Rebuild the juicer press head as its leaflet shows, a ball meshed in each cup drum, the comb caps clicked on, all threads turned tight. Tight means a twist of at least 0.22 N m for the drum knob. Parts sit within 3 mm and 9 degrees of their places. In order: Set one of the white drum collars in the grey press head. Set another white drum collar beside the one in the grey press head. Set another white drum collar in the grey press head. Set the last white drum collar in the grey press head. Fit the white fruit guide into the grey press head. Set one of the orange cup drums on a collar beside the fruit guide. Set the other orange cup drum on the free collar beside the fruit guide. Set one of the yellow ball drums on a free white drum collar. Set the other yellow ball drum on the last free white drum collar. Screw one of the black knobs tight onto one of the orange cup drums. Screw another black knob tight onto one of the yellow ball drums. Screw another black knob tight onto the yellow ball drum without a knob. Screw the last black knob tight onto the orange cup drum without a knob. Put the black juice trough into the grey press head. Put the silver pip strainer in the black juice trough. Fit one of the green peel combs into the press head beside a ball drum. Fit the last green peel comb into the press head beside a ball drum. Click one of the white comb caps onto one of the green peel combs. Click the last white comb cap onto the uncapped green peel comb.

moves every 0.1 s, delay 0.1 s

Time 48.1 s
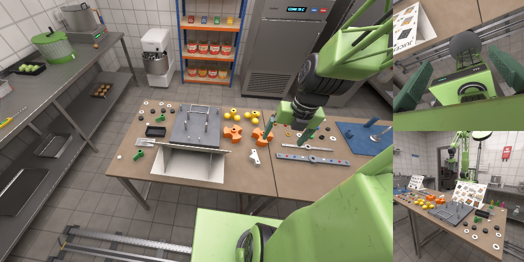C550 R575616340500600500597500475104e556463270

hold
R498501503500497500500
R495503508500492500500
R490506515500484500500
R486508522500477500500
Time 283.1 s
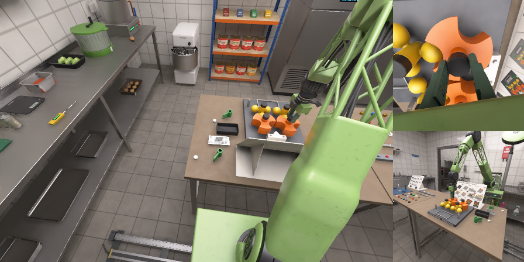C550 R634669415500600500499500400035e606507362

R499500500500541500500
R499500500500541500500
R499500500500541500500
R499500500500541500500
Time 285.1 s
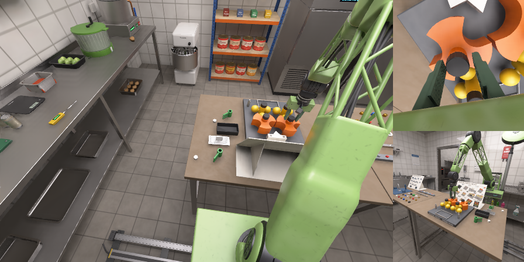C550 R634669415500600500404500527047e607507362

R500500500500463500500
R500500500501459500500
R500500500501459500500
R500500500500459500500
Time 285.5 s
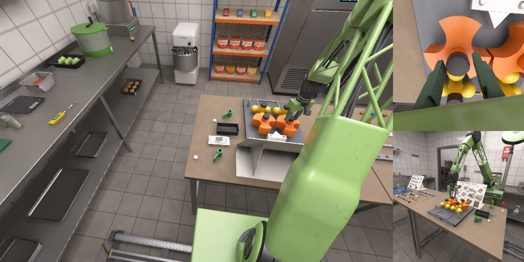C550 R634669415500600500403500474047e607507362

R500500500499459500500
R500500500500459500500
R500500500500459500500
R500500500500459500500
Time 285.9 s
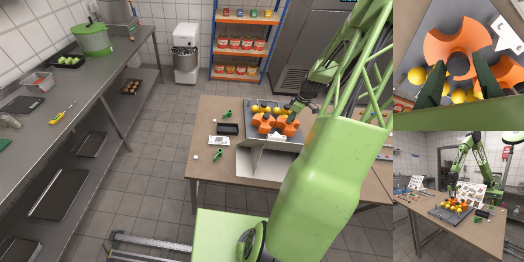C550 R634669415500600500436500423047e607507362

R500500500500459500500
R500500499500459500500
R500500500500459500500
R500500500500459500500
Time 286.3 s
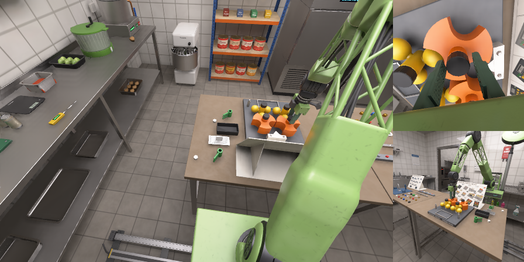C550 R634669415500600500492500400047e606507362

R500500500500459500500
R500500500500459500500
R500500500500459500500
R500500500500460500500
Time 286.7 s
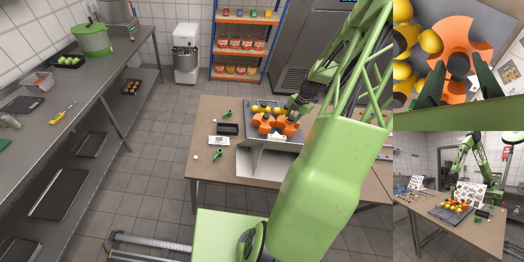C550 R634670415500600500550500413047e606507362

R500500500500460500500
R500500500500459500500
R500500500500459500500
R500500500500459500500
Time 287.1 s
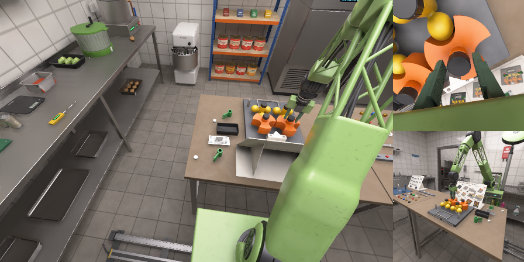C550 R634669415500600500590500457047e606507362

R500500500500459500500
R500500500500459500500
R500500500500459500500
R500500500500459500500
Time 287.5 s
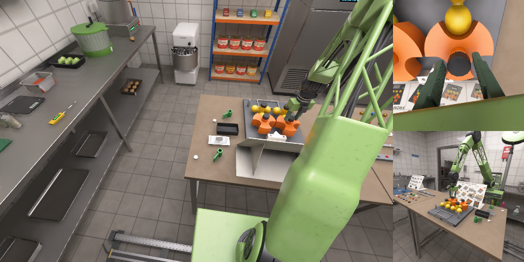C550 R634669415500600500599500517047e606507362

R500500500500459500500
R500500500500459500500
R500500500500459500500
R500500500500459500500
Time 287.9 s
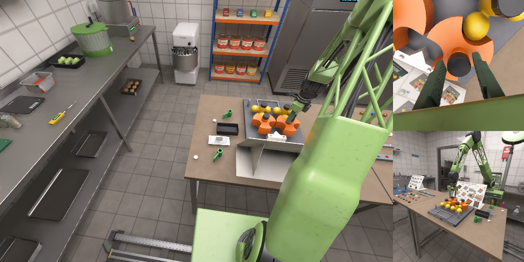C550 R634670415500600500571500570047e607507362

R500500500500459499500
R500500500500459499500
R500500500500459500500
R500500500500459500500
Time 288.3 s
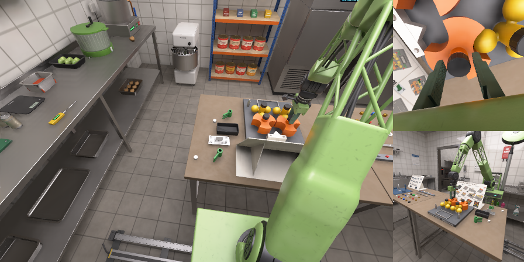C550 R634669415500600500518500598047e606507362

R500500500500459500500
R500500500500459500500
R500500500500459500500
R500500500500459500500
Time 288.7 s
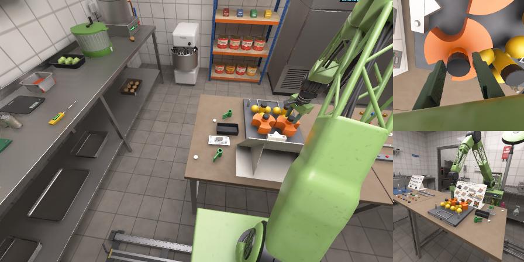C550 R634670415500600500458500591047e606507362

R500500500500470500500
R500500500500486500500
hold
hold
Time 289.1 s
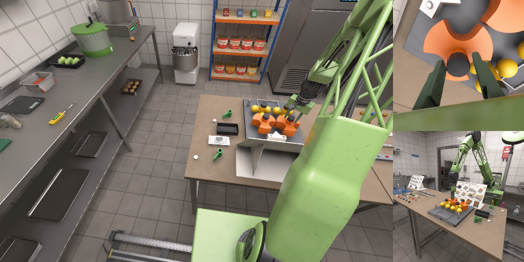C550 R634670415500600500430500571047e606507362

R500500500500501500460
R500500500500501500460
R500500500500500500460
R500500501500500500464
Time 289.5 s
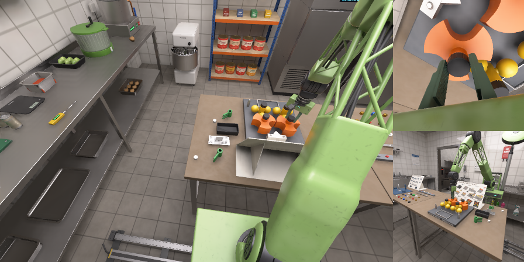C550 R634670415500600500430500571036e607507362

hold
R500500501500510500500
R500500501500527500500
R500500501500538500500
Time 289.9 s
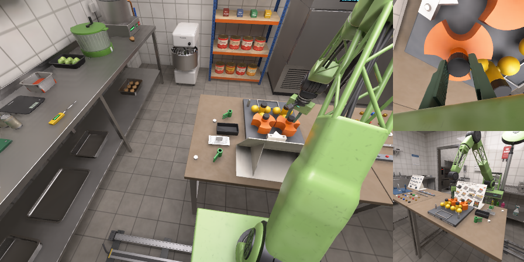C550 R634670415500600500438500578035e607507362

R500500501500541500500
R500500501500542500500
R500500500500542500500
R500500500500542500500
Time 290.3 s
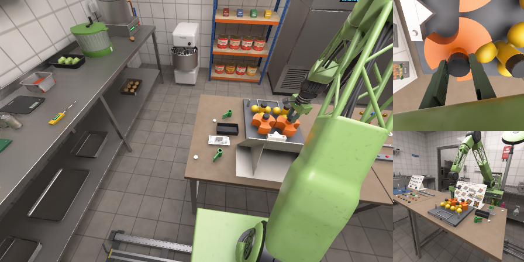C550 R634670415500600500493500600035e606507362

R500500500500541500500
R500500500500541500500
R500500500500541500500
R500500500500541500500
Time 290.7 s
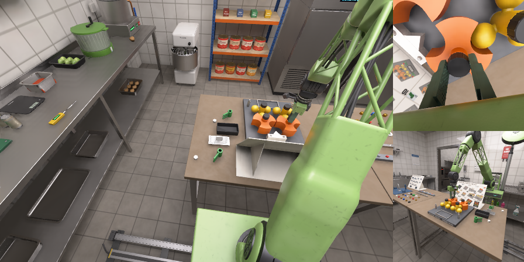C550 R634670415500600500552500586035e606507362

R500500500500541500500
R500500499500541500500
R500500499500541500500
R500500499500541500500
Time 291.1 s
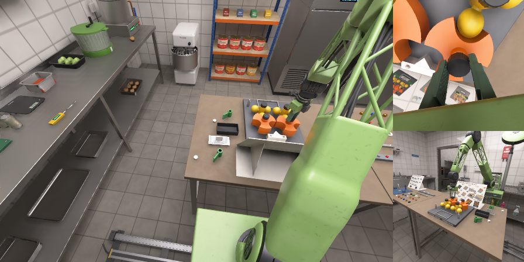C550 R634670415500600500591500541035e606507362

R500500499500541500500
R500500499500541500500
R499500499500541500500
R499500499500541500500
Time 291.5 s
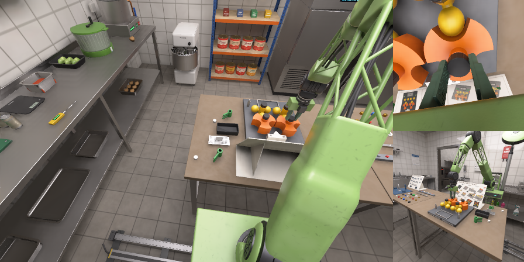C550 R634670415500600500598500481035e607507362

R499500499500541500500
R499500499500542500500
R499500499500542500500
R499500499500541500500
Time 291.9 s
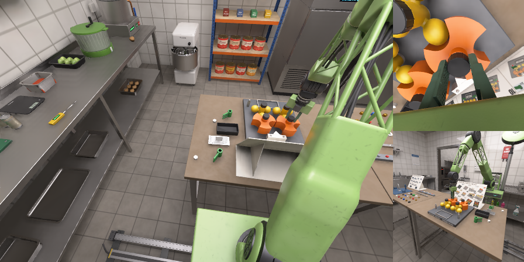C550 R634670415500600500569500428035e607507362

R499500499500541500500
R499500499500541500500
R499500500500541500500
R498500500500541500500
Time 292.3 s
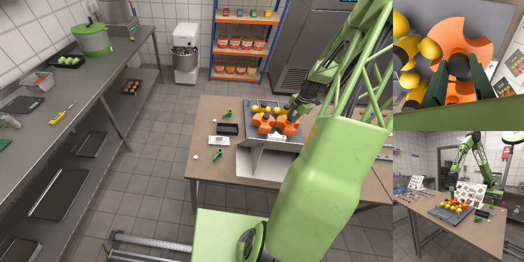C550 R634670415500600500516500401035e607507362

R498500500500541500500
R499500500500541500500
R499500500500541500500
R499500500500541500500
